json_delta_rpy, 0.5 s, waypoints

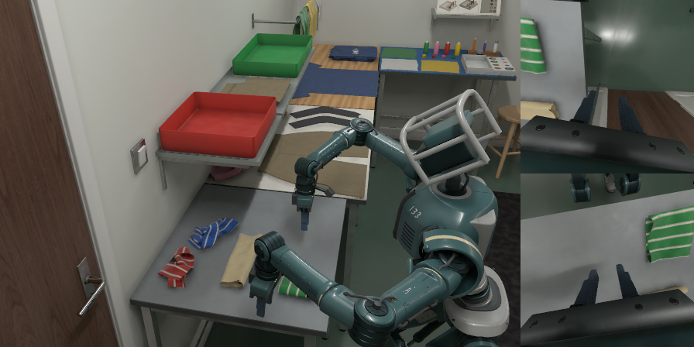R 452 -114 102, -3 15 -99, -5 99 15, 33. L 492 320 141, 9 -1 -100, 17 99 0, 40. Base. Camera 259 1213 1095, 22 -83 -51, -97 -24 -3

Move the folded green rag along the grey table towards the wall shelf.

{"right": {"position": {"x": -6.7, "y": 147.5, "z": -6.3}, "rotation": {"roll": -7.4, "pitch": -1.3, "yaw": -2.2}, "grip": 0.34}, "left": {"position": {"x": -0.2, "y": 0.1, "z": 0.2}}}
